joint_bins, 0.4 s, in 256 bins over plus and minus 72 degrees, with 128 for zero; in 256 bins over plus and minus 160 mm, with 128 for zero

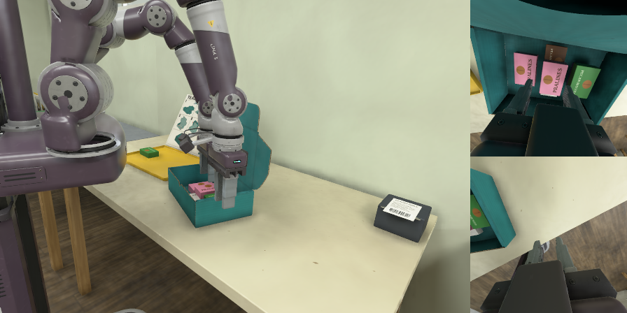R joints 17 9 39 114 0 18 -17, 331 -272 150, 0 0 -100, 0 -100 0, 30. L joints -28 35 30 92 -1 24 27, 407 4 95, 1 0 -100, -2 -100 0, 63. Torso joints 741. Base. Camera 64 -799 451, 46 83 -32, 88 -46 5

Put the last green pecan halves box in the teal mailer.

128 128 128 128 128 128 128 81 153 112 135 147 127 117 79 171 128 128 128 128
